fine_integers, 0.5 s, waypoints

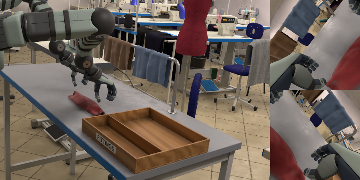R 517 -116 887, 8 0 -100, 100 3 8, 33, tips 12 16 105, 18 62 105, 4 62 105, -11 63 102. L 520 94 890, 7 -1 -100, -100 5 -7, 34, tips 12 -16 105, 17 -63 105, 3 -63 105, -11 -63 102. Base. Camera -221 -1243 1354, 59 75 -30, 80 -60 9
51672,-11611,88684,21522,22067,882,3308,1223,1636,10455,1765,6200,10544,370,6208,10541,-1071,6260,10227,52013,9383,88979,-21328,22376,-844,3391,1233,-1623,10458,1734,-6269,10546,290,-6279,10535,-1055,-6275,10215,0,0,0

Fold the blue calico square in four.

55167,-11507,95113,20048,20556,3575,3336,1237,1611,10457,1762,6207,10541,373,6215,10537,-1068,6267,10223,55576,8194,95331,-19871,20876,-3710,3418,1247,-1598,10459,1730,-6276,10543,293,-6286,10531,-1051,-6262,10211,48,-1,0
